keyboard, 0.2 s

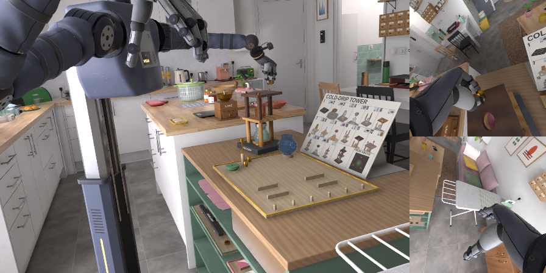R -60 -3 524, 0 100 0, 97 0 -25, 96, tips 15 -12 123, 21 106 124, 4 106 125, -13 107 122, -28 104 102. L 315 158 1666, 1 100 0, -79 1 -61, 7, tips 15 -32 124, 15 -63 126, 7 -45 65, -10 -42 59, -22 -41 53. Base. Camera 496, -2 24 97, 100 9 0

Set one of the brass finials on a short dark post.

L> a3 f9 w10 x7
